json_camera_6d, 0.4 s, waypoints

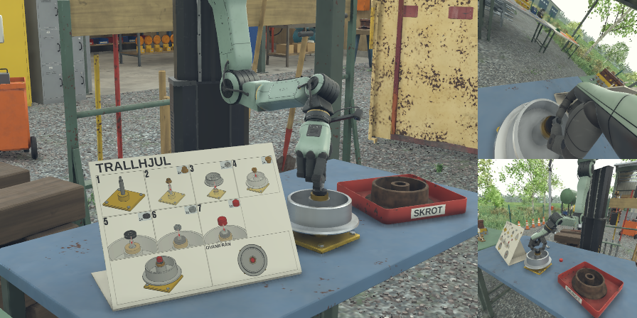R 194 73 1630, -1 98 22, -29 20 -93, 5, tips 23 39 128, 25 72 130, 8 54 76, -14 52 67. Base. Camera 614, 0 -97 -25
{"arm": {"position": [0.194, 0.073, 1.630], "rotation": [0.956, 0.072, -0.285, -0.293, 0.204, -0.934], "gripper": 0.005, "thumb": [0.023, 0.039, 0.128], "index": [0.025, 0.072, 0.130], "middle": [0.008, 0.054, 0.076], "ring": [-0.014, 0.052, 0.067]}, "base": [0.000, 0.000, 0.000]}

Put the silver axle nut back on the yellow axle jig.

{"arm": {"position": [0.195, 0.074, 1.632], "rotation": [0.638, 0.199, -0.744, -0.770, 0.126, -0.626], "gripper": 0.000, "thumb": [0.024, 0.048, 0.125], "index": [0.026, 0.064, 0.127], "middle": [0.008, 0.053, 0.077], "ring": [-0.014, 0.051, 0.067]}, "base": [0.000, 0.000, 0.000]}
